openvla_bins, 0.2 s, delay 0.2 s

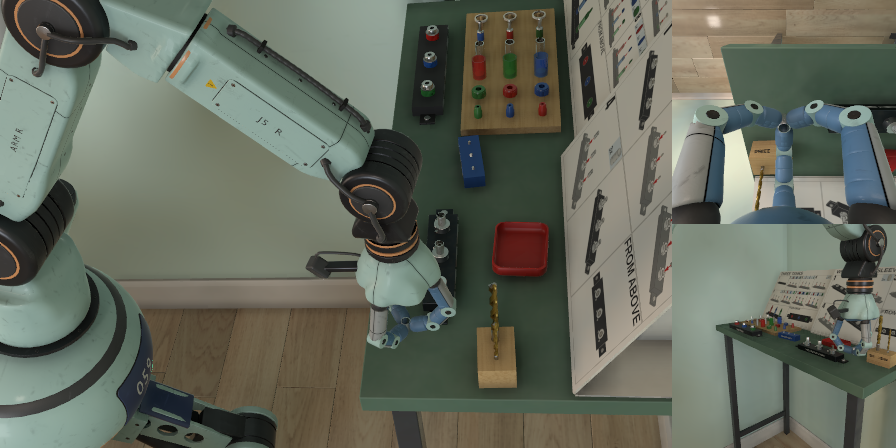R 86 126 1156, 16 69 70, 59 -64 50, 6, tips 0 -11 132, 10 6 132, -9 6 132. Camera 958, -15 -70 -70

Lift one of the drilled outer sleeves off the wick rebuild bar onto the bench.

129 131 131 128 128 128 8 128 128 128 128 128 128 128 128 128
